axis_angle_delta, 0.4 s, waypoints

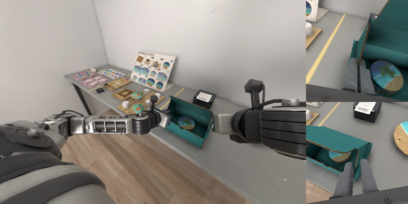R 441 -8 198, 69 27 -67, 48 -87 14, 15. L 490 204 98, 93 -7 -36, -7 -100 0, 2. Base. Camera 113 48 453, 67 44 -59, 55 -83 0

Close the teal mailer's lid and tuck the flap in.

right position: 2.2 2.4 4.5; rotation: -0.30 0.48 0.83 29.6; gripper: 7.0
left position: 0.0 0.0 -0.1; rotation: 0.52 -0.22 0.83 0.3; gripper: 0.0
base: 0.0 0.0 0.0
